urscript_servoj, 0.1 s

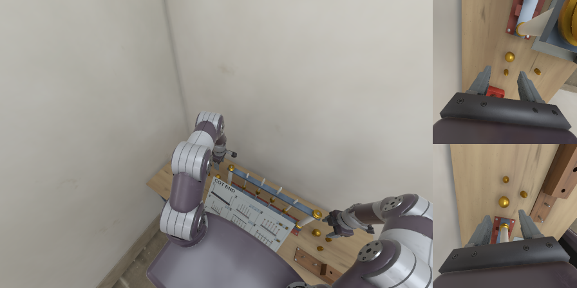R joints 20 51 32 76 1 21 -132, 450 -326 144, -1 1 -100, -93 -38 0, 58. L joints 18 44 39 73 1 25 76, 461 316 170, 0 -1 -100, -100 -8 0, 58. Torso joints 861. Base. Camera 9 43 973, 55 36 -76, 55 -84 0
servoj([0.3411, 0.8861, 0.5621, 1.3293, 0.0123, 0.3717, -2.3096]) # right
rq_move(97) # right
servoj([0.3127, 0.7630, 0.6750, 1.2661, 0.0193, 0.4352, 1.3230]) # left
rq_move(97) # left
set_torso([0.861])
set_base([0.000, 0.000, 0.0000])

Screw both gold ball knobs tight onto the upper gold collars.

servoj([0.3368, 0.9852, 0.5666, 1.2619, -0.0058, 0.3296, -2.3844]) # right
servoj([0.3115, 0.8785, 0.6838, 1.1961, 0.0141, 0.3726, 1.4942]) # left
